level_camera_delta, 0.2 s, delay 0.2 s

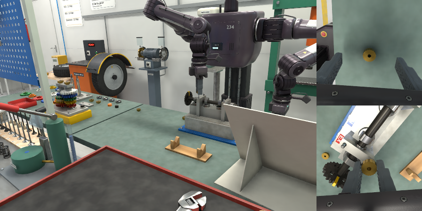R 175 296 1046, 0 100 0, 7 0 -100, 23. L 504 451 935, 0 100 0, -61 0 -80, 86. Base. Camera 1360, -2 32 95, 100 5 0

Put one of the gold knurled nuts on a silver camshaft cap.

R498501501500500500477 L498500501500500500500 B500500500
